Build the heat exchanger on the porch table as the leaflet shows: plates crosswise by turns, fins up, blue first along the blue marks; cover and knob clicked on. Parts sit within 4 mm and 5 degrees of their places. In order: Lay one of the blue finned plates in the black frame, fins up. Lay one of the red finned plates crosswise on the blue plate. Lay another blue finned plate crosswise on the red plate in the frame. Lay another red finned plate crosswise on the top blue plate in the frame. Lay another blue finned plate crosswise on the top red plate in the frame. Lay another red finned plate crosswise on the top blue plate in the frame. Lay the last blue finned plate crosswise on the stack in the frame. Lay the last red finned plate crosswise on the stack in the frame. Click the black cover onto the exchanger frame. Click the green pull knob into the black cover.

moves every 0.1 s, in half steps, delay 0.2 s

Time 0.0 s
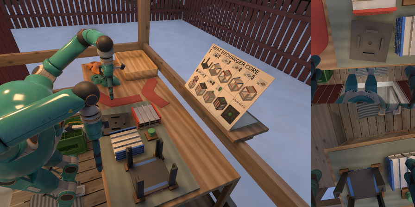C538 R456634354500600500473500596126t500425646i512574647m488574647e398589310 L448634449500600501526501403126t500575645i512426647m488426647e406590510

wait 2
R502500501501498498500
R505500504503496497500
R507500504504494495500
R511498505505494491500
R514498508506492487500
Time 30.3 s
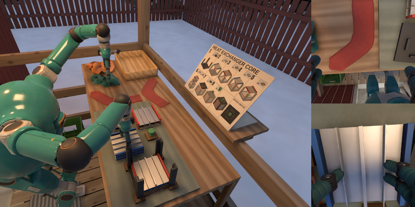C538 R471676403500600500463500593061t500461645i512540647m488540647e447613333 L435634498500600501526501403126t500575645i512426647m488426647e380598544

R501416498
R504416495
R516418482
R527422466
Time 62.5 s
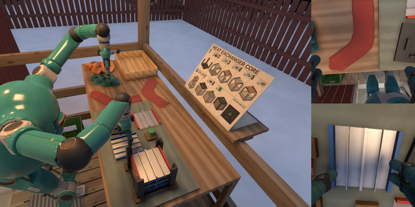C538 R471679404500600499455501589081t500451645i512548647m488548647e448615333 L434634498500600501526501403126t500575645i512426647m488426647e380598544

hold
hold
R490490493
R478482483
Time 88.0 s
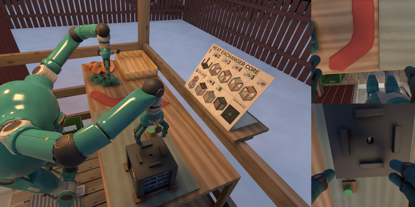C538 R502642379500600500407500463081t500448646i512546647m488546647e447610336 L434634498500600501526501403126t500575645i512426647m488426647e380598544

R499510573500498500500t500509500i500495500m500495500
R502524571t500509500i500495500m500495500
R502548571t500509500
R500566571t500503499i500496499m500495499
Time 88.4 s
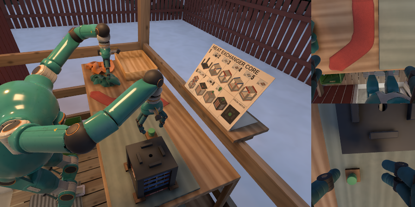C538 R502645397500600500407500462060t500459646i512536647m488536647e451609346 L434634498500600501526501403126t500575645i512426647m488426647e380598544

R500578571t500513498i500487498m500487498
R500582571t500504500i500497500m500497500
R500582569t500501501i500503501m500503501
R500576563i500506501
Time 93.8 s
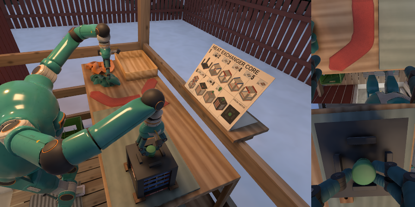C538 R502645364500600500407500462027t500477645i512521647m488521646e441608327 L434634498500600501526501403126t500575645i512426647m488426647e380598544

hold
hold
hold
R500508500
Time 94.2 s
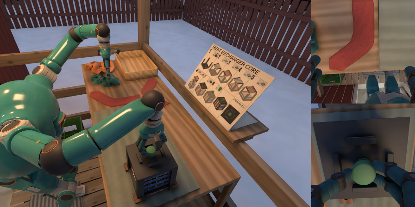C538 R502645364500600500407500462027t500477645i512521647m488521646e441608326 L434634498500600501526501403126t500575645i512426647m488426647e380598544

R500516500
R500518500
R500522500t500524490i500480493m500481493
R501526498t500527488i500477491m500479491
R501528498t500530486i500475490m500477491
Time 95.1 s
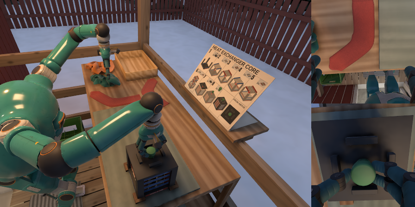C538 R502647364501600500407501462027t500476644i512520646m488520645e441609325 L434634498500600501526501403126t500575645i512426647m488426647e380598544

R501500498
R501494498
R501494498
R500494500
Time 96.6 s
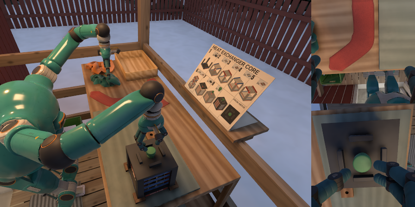C538 R500633365500600500407500462042t500469645i512528647m488528646e440602330 L435634498500600501526501403126t500575645i512426647m488426647e380598544

R445458517e478478489
R458480515e484486489
R472494509
R486500504
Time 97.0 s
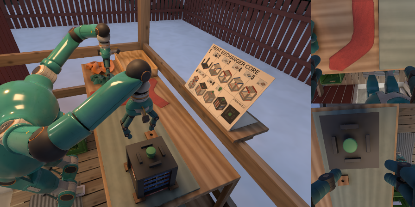C538 R489621368501600500407501462068t500457646i512542647m488542646e436597328 L434634498500600501526501403126t500575645i512426647m488426647e380598544

hold
hold
hold
hold
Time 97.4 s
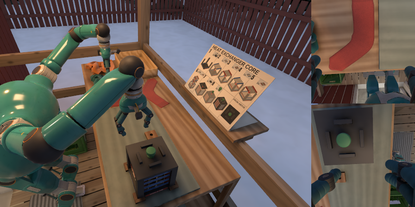C538 R486621369500600500407500462069t500456646i512542647m488542646e435597327 L434634498500600501526501403126t500575645i512426647m488426647e380598544

hold
hold
hold
hold
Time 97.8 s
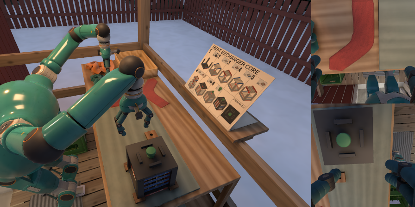C538 R486621369500600500407500462069t500456646i512542647m488542646e435597327 L434634498500600501526501403126t500575645i512426647m488426647e380598544

hold
hold
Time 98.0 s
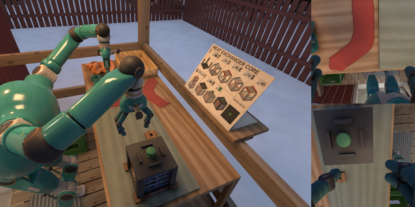C538 R486621369500600500407500462069t500456646i512542647m488542646e435597327 L434634498500600501526501403126t500575645i512426647m488426647e380598544

hold
hold
hold
hold
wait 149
done
